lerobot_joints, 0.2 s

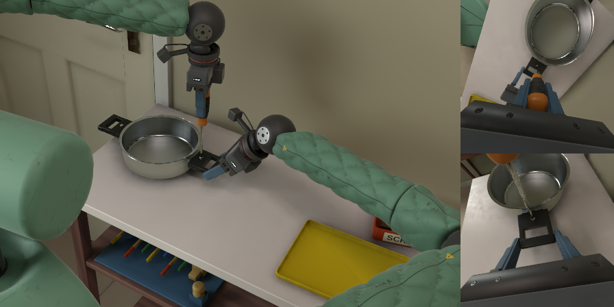R joints 87 31 -95 102 -74 44 -31, 754 107 46, -2 69 -73, 100 3 0, 66. L joints -63 140 68 105 109 -81 -10, 754 151 200, 0 0 -100, 94 33 0, 28. Torso joints 545. Base. Camera -202 -455 972, 68 38 -62, 51 -86 4
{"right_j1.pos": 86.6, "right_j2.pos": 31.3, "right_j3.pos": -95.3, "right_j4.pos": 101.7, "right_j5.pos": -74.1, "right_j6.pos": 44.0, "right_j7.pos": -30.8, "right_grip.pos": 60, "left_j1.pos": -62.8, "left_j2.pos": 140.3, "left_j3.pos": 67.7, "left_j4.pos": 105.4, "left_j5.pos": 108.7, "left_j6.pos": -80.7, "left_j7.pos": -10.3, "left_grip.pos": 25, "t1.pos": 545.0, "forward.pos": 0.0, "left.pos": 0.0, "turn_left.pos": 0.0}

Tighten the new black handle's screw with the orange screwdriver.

{"right_j1.pos": 86.7, "right_j2.pos": 31.2, "right_j3.pos": -95.4, "right_j4.pos": 101.6, "right_j5.pos": -74.1, "right_j6.pos": 44.0, "right_j7.pos": -30.7, "right_grip.pos": 51, "left_j1.pos": -64.0, "left_j2.pos": 140.0, "left_j3.pos": 68.8, "left_j4.pos": 105.9, "left_j5.pos": 107.3, "left_j6.pos": -81.2, "left_j7.pos": -36.5, "left_grip.pos": 0, "t1.pos": 544.7, "forward.pos": 0.0, "left.pos": 0.0, "turn_left.pos": 0.0}
